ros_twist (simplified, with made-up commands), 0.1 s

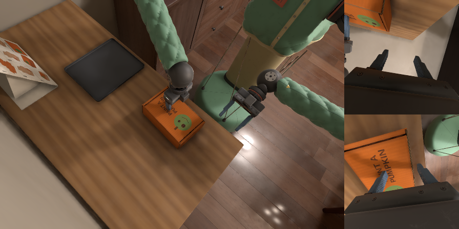R 689 -91 92, -10 0 -100, -99 7 10, 80. L 649 130 174, 91 -6 -41, 6 100 -1, 70. Base. Camera 1078 120 866, -38 -21 -90, -67 74 11

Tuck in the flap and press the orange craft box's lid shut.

right_twist: {linear: {x: -0.005, y: -0.021, z: 0.137}, angular: {x: 0.00, y: 0.00, z: 0.00}}
right_gripper: {position: 0.092}
left_twist: {linear: {x: 0.005, y: 0.000, z: -0.004}, angular: {x: 0.00, y: 0.00, z: 0.00}}
left_gripper: {position: 0.070}
cmd_vel: {linear: {x: 0.000, y: 0.000}, angular: {z: 0.00}}
